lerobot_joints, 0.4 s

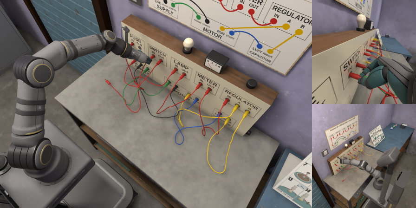R joints -32 42 -28 78 141 -48 -37, 650 -2 995, 62 -3 -79, -4 -100 0, 0, tips 11 33 104, 13 47 105, 6 38 54. Torso joints 544. Base. Camera 144 -451 1739, 39 32 -86, 62 -78 0
{"j1.pos": -31.7, "j2.pos": 42.4, "j3.pos": -27.8, "j4.pos": 77.8, "j5.pos": 141.1, "j6.pos": -47.6, "j7.pos": -37.4, "grip.pos": 0, "thumb_x.pos": 10.5, "thumb_y.pos": 32.8, "thumb_z.pos": 103.6, "index_x.pos": 13.5, "index_y.pos": 46.9, "index_z.pos": 105.3, "middle_x.pos": 5.8, "middle_y.pos": 37.6, "middle_z.pos": 53.6, "t1.pos": 544.3, "forward.pos": 0.0, "left.pos": 0.0, "turn_left.pos": 0.0}

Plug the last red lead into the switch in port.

{"j1.pos": -34.6, "j2.pos": 35.8, "j3.pos": -28.7, "j4.pos": 84.6, "j5.pos": 138.2, "j6.pos": -46.6, "j7.pos": -37.0, "grip.pos": 23, "thumb_x.pos": 13.0, "thumb_y.pos": 17.1, "thumb_z.pos": 104.7, "index_x.pos": 12.6, "index_y.pos": 61.0, "index_z.pos": 105.7, "middle_x.pos": 5.8, "middle_y.pos": 36.6, "middle_z.pos": 58.6, "t1.pos": 544.4, "forward.pos": 0.2, "left.pos": 0.0, "turn_left.pos": 0.0}
